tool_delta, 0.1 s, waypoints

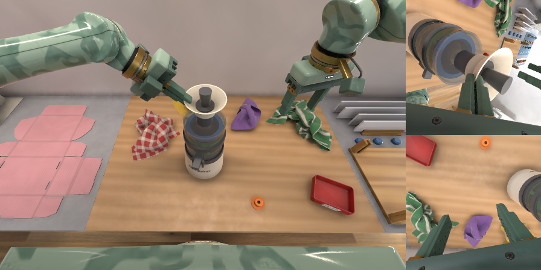R 237 320 314, 0 100 0, -96 0 -27, 70. L -43 315 336, 70 72 1, 72 -70 0, 1. Base. Head 0 54. Camera 661, 0 81 58, 100 0 0

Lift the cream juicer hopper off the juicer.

R500500500500500537500 L501513487500500500499 B500500500 E503500
